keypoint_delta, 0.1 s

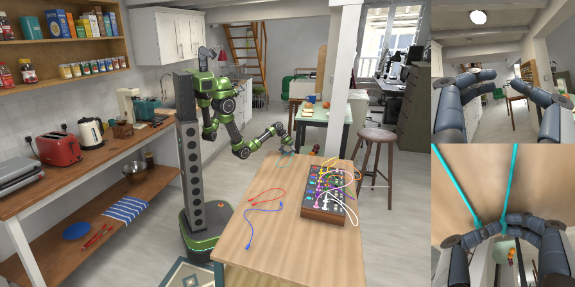R 506 876 1791, 11 99 10, -85 4 53, 4, tips 0 -10 128, 12 11 130, -12 11 130. L 194 428 2355, 48 -51 71, 87 22 -44, 21, tips 0 20 130, 12 -18 131, -12 -18 131. Base. Camera 877, -2 39 92, 100 5 0

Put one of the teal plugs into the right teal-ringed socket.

R500501500496500502504500497t500520484i500483489m500482488 L500500500496499502504501498t500500500i500500500m500499500 B500500500
